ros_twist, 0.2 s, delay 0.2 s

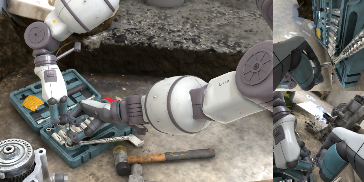R 846 79 136, -7 14 -99, -15 98 15, 0, tips 30 54 100, 26 59 153, 8 54 93. L 838 79 89, 79 37 -48, -48 87 -12, 0, tips 25 -46 134, 27 -69 136, 9 -56 79. Camera 699 934 856, -7 -81 -58, -100 6 3

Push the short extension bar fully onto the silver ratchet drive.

right_twist: {linear: {x: 0.015, y: -0.002, z: 0.040}, angular: {x: 0.00, y: 0.02, z: 0.00}}
right_gripper: {position: 0.000}
right_thumb: {thumb_x: 0.000, thumb_y: 0.000, thumb_z: 0.000}
right_index: {index_x: 0.000, index_y: 0.000, index_z: 0.000}
right_middle: {middle_x: 0.000, middle_y: 0.000, middle_z: 0.000}
left_twist: {linear: {x: 0.000, y: 0.000, z: 0.000}, angular: {x: 0.00, y: 0.00, z: 0.00}}
left_gripper: {position: 0.000}
left_thumb: {thumb_x: 0.000, thumb_y: 0.000, thumb_z: 0.000}
left_index: {index_x: 0.000, index_y: 0.000, index_z: 0.000}
left_middle: {middle_x: 0.000, middle_y: 0.000, middle_z: 0.000}
